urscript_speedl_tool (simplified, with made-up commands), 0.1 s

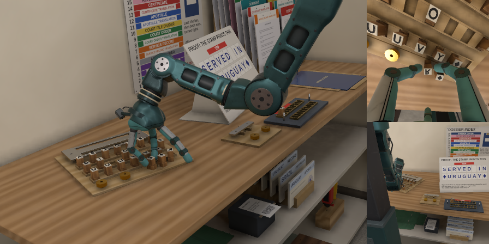R -119 480 1071, 4 100 -3, 89 -3 45, 90, tips 0 -23 152, 21 12 152, -98 56 135. Base. Camera 519, -3 34 94, 100 8 0

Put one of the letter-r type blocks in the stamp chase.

speedl(in_tool([0.000, 0.000, 0.000, 0.00, 0.00, 0.00]), a=5)
rq_move(110)
set_thumb([0.000, 0.036, -0.005])
set_index([-0.034, -0.021, -0.015])
set_middle([0.000, 0.000, 0.000])
set_base([0.000, 0.000, 0.00])
